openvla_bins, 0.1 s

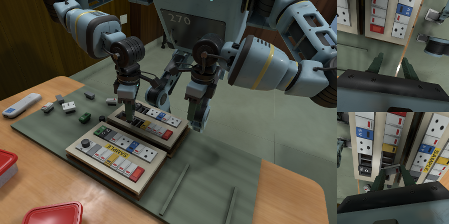R -127 -1 634, -9 77 63, -4 63 -78, 42. L 85 0 615, -9 77 63, 47 -52 71, 52. Base. Camera 519, 9 -78 -62

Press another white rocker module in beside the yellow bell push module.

135 129 131 126 147 144 71 128 128 128 128 128 128 120 128 128 128
